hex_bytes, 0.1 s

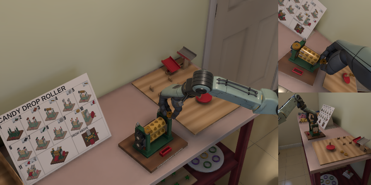R 126 1185 1236, 0 100 -1, -66 0 75, 16, tips 19 39 148, 32 75 150, 8 73 149, -13 52 67. Base. Camera 1358, 0 66 75, 100 0 0

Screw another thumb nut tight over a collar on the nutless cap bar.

8058018007FC7FD9C7FD0800800800800800800800800800800800800800800800
